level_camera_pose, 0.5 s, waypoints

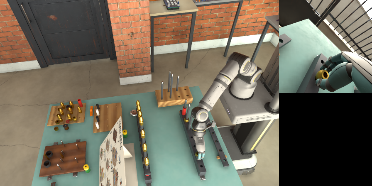R 247 1001 502, -2 100 -1, -6 -1 -100, 20, tips 12 23 104, 20 55 105, 5 56 105. Base. Camera 1070, -4 73 68, 100 5 0
R562750375498600499494499400020t500500500i500500500m500500500 B500500500

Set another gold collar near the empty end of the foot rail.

R562752376496600500494500400005t500510498i499497499m500494498
